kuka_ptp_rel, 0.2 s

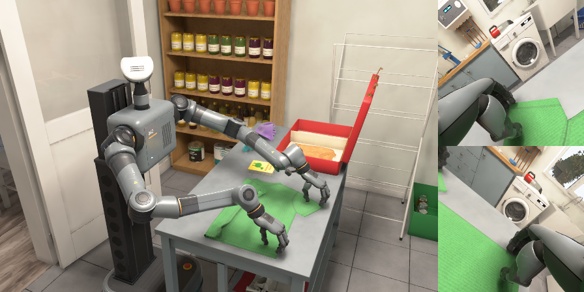R joints 50 47 -57 91 36 -63 58, 694 -167 826, 2 -1 -100, 100 -1 2, 35, tips 17 21 123, 26 73 125, 6 73 124, -15 73 121. L joints 60 34 -57 64 42 -55 45, 775 160 830, 4 -1 -100, -100 1 -4, 40, tips 16 -18 124, 26 -75 125, 6 -75 125, -15 -75 121. Torso joints 582. Base. Camera 972 -1215 1748, -38 81 -44, 91 42 -2

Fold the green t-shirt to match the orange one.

R: PTP_REL {A1 -0.09, A2 -0.14, A3 -0.08, A4 -0.14, A5 -0.20, A6 0.14, A7 0.08}
R: GRIP(35.6)
L: PTP_REL {A1 -0.24, A2 0.08, A3 0.00, A4 0.22, A5 -0.19, A6 0.08, A7 0.15}
L: GRIP(40.3)
